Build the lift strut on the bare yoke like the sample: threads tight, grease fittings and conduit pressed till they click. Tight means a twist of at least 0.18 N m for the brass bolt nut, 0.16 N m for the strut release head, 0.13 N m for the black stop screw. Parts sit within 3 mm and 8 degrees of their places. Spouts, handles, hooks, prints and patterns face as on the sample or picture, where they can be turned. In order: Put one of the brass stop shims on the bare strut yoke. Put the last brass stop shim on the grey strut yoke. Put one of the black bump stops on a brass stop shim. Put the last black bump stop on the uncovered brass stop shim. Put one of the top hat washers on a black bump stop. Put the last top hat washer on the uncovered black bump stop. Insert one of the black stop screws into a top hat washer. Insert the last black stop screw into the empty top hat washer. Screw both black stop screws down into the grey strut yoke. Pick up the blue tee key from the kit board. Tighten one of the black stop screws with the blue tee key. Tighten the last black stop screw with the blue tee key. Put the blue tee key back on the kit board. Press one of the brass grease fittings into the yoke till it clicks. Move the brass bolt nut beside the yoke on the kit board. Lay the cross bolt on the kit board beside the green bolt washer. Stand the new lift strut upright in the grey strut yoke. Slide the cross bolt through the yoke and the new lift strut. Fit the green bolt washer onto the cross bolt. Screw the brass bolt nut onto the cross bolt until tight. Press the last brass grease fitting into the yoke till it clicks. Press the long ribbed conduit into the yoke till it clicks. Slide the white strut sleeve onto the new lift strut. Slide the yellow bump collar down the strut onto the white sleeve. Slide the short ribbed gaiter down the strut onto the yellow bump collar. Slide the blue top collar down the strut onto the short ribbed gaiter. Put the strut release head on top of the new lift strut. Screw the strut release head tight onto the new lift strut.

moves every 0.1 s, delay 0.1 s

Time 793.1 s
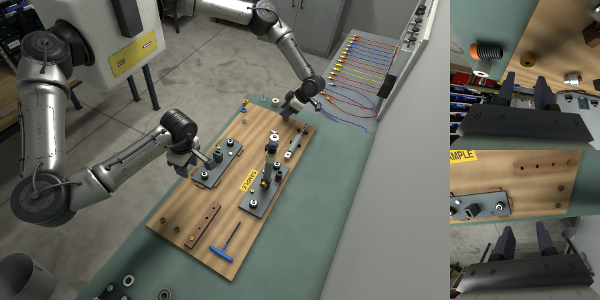C551 R469668366500600500454500411040e406625318 L564703469452586514471500404037e538619511

R480500450499503500500
R480500451500503500500
R480504453500503501500
R482508458500503500500
R489512472500503500500 L501500500
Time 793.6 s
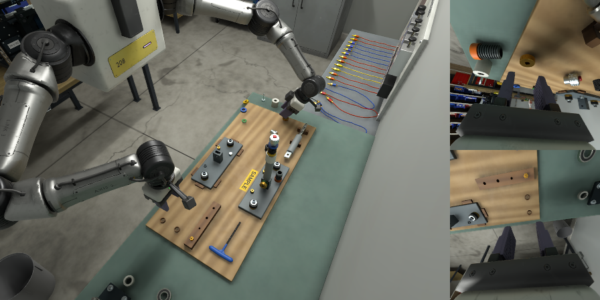C551 R459669339499600500449500414040e383618314 L564703469452587514471500404037e538619511

R495512488
R499508497
hold
hold
hold
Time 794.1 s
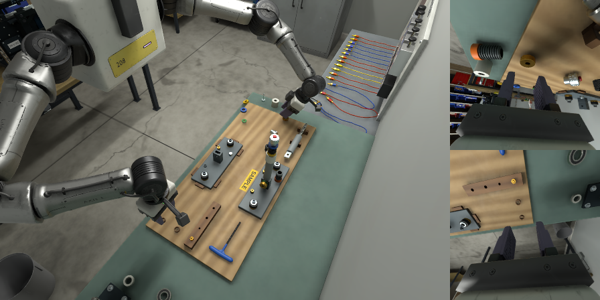C551 R456673334499600500447500415040e378617314 L565703469452586515471500404037e538619511

L499504501
L499509501
L499514500
L499515500
R500500500 L500512500
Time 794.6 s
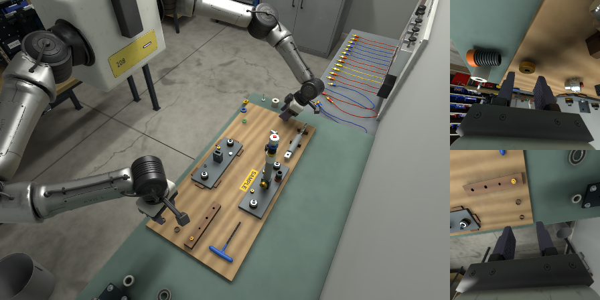C551 R456673334499600500447500415040e378617314 L564708469452586515471500404037e537621510

L500507500
L500504500
hold
L500501500
L500500500500500500477
